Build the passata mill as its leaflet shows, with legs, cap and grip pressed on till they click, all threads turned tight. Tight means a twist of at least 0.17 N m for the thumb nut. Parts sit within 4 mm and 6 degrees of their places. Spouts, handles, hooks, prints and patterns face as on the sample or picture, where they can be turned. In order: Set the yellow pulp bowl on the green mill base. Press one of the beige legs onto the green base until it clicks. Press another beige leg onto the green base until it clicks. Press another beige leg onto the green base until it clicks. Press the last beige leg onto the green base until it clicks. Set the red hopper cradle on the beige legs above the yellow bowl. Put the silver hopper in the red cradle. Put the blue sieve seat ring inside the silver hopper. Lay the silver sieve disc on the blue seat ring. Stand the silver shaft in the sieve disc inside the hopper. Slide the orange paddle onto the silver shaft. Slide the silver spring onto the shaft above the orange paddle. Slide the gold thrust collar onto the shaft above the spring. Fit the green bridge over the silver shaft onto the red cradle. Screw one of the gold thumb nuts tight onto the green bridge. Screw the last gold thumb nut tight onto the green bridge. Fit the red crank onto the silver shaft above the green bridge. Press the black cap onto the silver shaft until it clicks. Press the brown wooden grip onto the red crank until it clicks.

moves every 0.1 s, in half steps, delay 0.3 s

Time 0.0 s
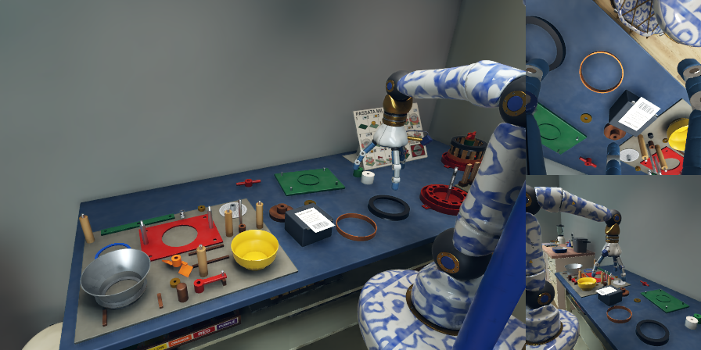C527 R591606464500600500415500447142t500418647i571541647m429541647e616533387

hold
R500496500
R500484500e500484500
R500468500e500466500
R500456500e500458500
R500450500e500460500
R500452500e501460498
R500458500e500460500
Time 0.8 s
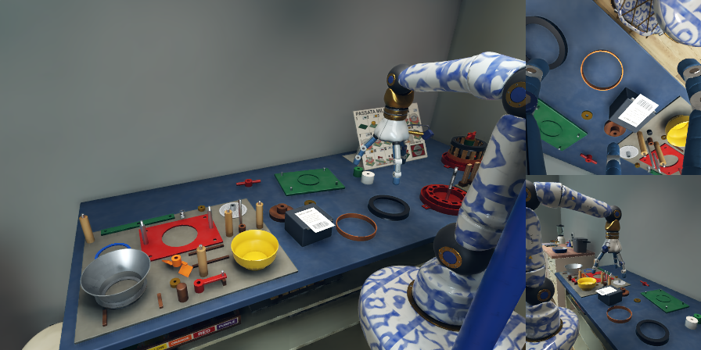C527 R591601464500600500415500447142t500418647i571541647m429541647e616530387

R500460500e500460500
R500462500e500460500
R500462500e500460500
R500466500e499460502
R500478500e499464502
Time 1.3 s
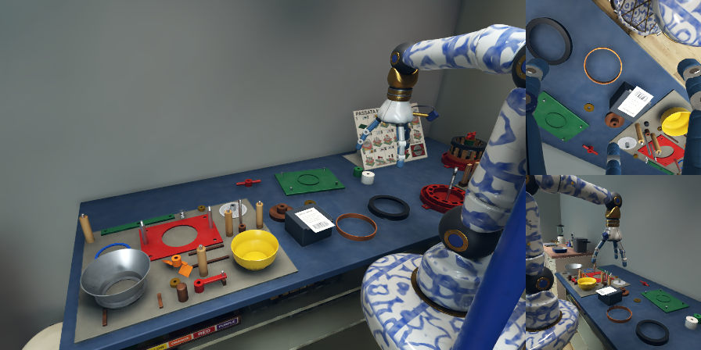C527 R591588463500600500415500447142t500418647i571541647m429541647e616518387

hold
R500498500
hold
hold
hold
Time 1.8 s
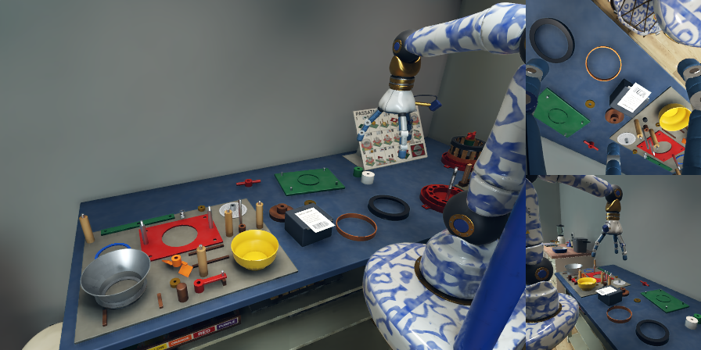C527 R591582463500600500415500447142t500418647i571541647m429541647e616509387

B501500499
B507497495
B516493488
B526489481
B533487476
B537484472
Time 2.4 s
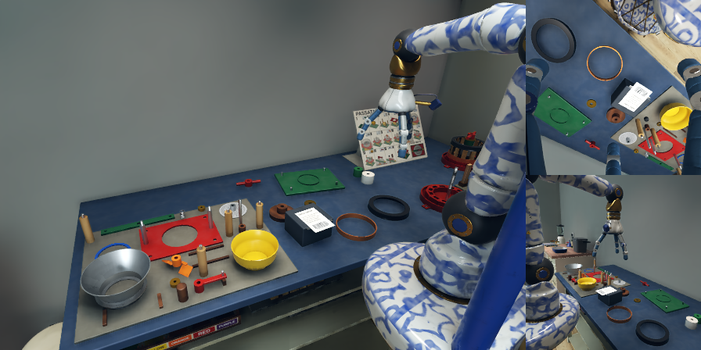C527 R592582464500600500415500447142t500418647i571541647m429541647e615509388

B539483471
B538484472
B535486474
B528488479
B520492485
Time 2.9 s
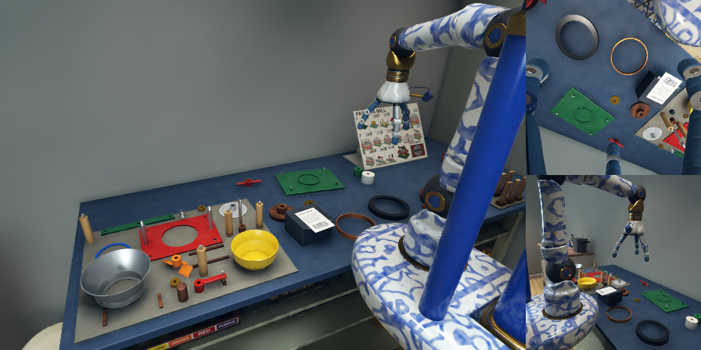C527 R598582489500600500410500456142t500418647i571541647m429541647e614509408

B510496492
hold
hold
hold
hold
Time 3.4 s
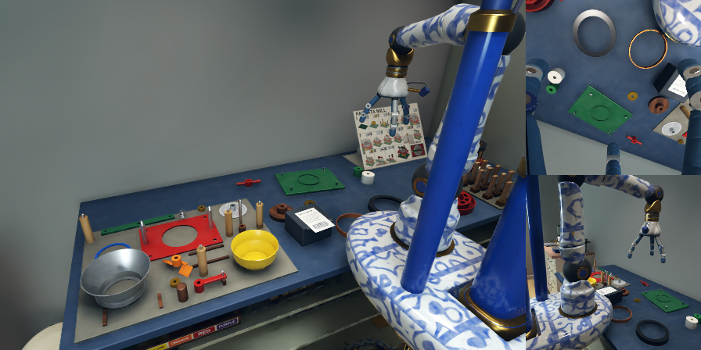C527 R603582503500600500408500462142t500418647i571541647m429541647e614509422

hold
Rt500494497i505503497m495503497
Rt500485491i514508492m486508492
Rt500478485i521512486m479512486
Rt500478483i520512484m480512484
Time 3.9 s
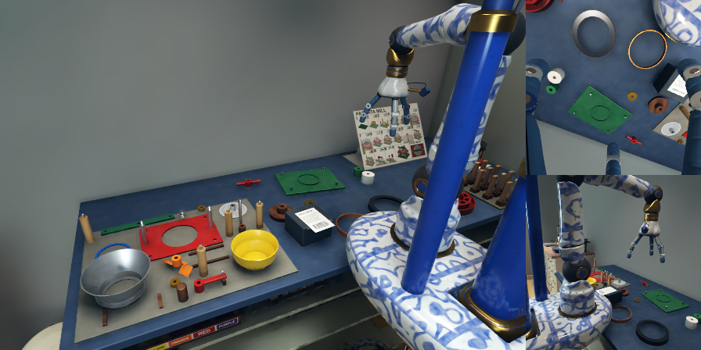C527 R603582502500600500408500462142t500418647i571541647m429541647e614509422

Rm486508488
Ri507504493m493504493
hold
hold
R484500496t500504503i496498503m503498502
